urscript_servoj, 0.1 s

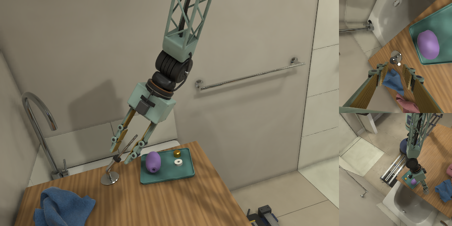R joints -27 60 91 80 34 -4, 799 598 118, 4 63 -78, -64 -58 -50, 51. Torso joints 239. Base. Camera 46 563 638, 86 -16 -48, -26 -96 -14
servoj([-0.4709, 1.0498, 1.5937, 1.4015, 0.5848, -0.0719])
rq_move(181)
set_torso([0.239])
set_base([0.000, 0.000, 0.0000])

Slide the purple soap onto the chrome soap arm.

servoj([-0.5163, 1.0057, 1.6081, 1.1779, 0.4720, 0.0704])
rq_move(174)
set_base([0.000, 0.000, -0.0003])
